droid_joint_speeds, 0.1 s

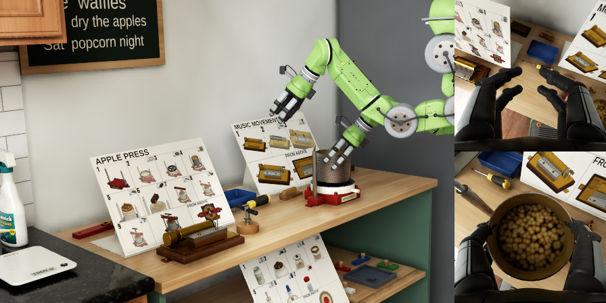R joints -35 -39 71 78 10 -84 133, 500 23 144, 64 16 -75, 27 -96 2, 111, tips 18 -63 148, 18 64 148, -18 63 147, -18 -63 148. L joints 12 -17 83 74 48 -127 130, 574 285 335, 61 7 -79, 9 -100 -2, 27, tips 18 22 146, 18 -21 146, -18 -21 146, -18 21 147. Torso joints 815. Base. Camera -309 2028 592, 52 -83 -19, -85 -52 -4

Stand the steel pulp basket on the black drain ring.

[0.00, 0.03, -0.11, -0.06, -0.07, 0.16, -0.02, 0.24, 0.000, 0.000, 0.000, 0.000, 0.000, 0.000, 0.000, 0.000, 0.000, 0.000, 0.000, 0.000, 0.00, 0.00, 0.00, 0.00, 0.00, 0.00, 0.00, 0.79, 0.000, 0.000, 0.000, 0.000, 0.000, 0.000, 0.000, 0.000, 0.000, 0.000, 0.000, 0.000, 0.000, 0.000, 0.000, 0.00]
